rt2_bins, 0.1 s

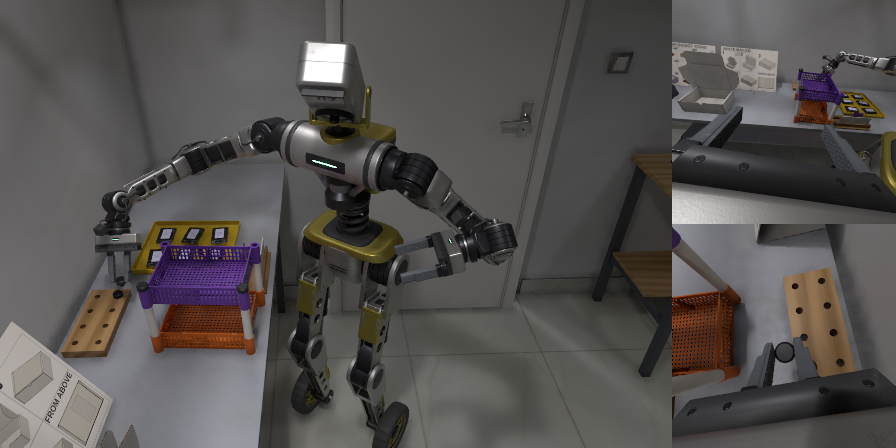R 480 -435 116, 46 34 -82, 61 -79 1, 26. L 274 310 345, 56 -79 -27, -83 -54 -14, 110. Base. Camera 1125 688 1070, -70 -45 -56, -54 84 -1

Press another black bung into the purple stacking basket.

0 116 133 141 127 128 132 255 128 128 128 128 128 128 0 128 128 128
